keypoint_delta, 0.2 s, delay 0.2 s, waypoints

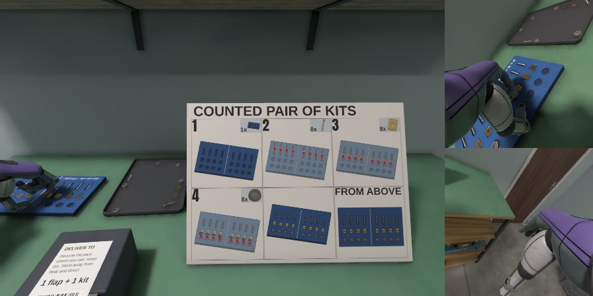R 424 129 -230, 12 98 12, 69 -18 70, 96, tips 15 -12 123, 21 106 124, 4 106 125, -13 107 122. L -452 349 400, 2 100 3, -51 3 -86, 13, tips 18 -27 107, 18 -67 108, 6 -43 74, -10 -40 66. Base. Head 45 27. Camera 368, 0 45 89, 100 0 0

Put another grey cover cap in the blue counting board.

R500500500t500500500i500500500m500500500r500500500 L552477525508501511493499508i500501500m500500500r500500499 B499500500 E499500
